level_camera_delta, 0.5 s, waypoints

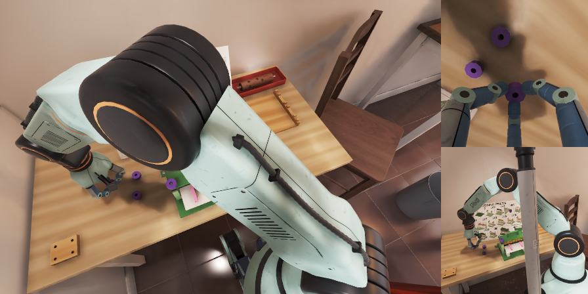R -331 584 212, 0 100 0, -91 0 -42, 21, tips 0 -18 146, 17 10 146, -16 9 146. Base. Head -22 60. Camera 641, 0 87 50, 100 0 0

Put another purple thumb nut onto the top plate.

R600430510500386500486t500511495i485492492m514493493 E500499
